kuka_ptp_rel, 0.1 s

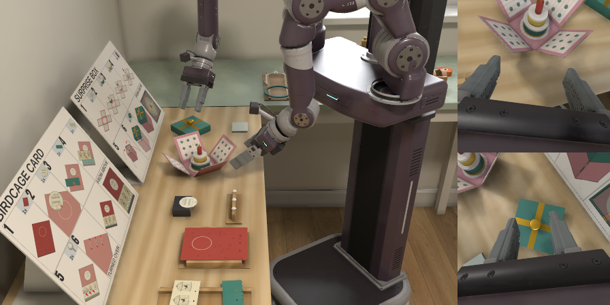R joints 50 40 25 113 91 39 4, 373 -340 882, 52 37 -77, 58 -81 0, 46. L joints -23 25 59 106 155 55 -5, 363 -26 868, 45 -58 -68, -79 -62 0, 94. Torso joints 742. Base. Camera 947 994 1592, -40 -75 -52, -88 48 -3

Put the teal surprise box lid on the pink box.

R: PTP_REL {A1 -0.56, A2 1.20, A3 0.71, A4 -1.23, A5 1.38, A6 0.06, A7 -1.06}
L: GRIP(94.0)
